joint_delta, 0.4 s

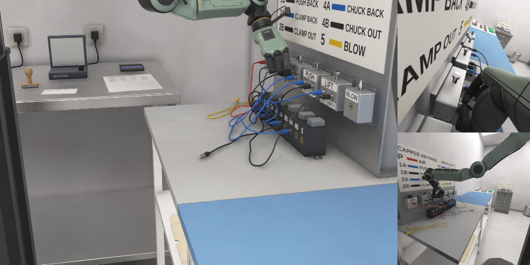R joints -20 42 48 -37 -93 121, 752 101 157, 29 1 -96, -11 -99 -5, 0, tips 21 43 129, 25 67 131, 8 54 75, -14 52 68. Torso joints 833. Base. Camera 219 -1326 477, 17 93 -32, 98 -18 -1

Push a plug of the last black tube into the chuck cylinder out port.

R504531442501526514500t505522488i504479486m500500500r500500500 B500500500
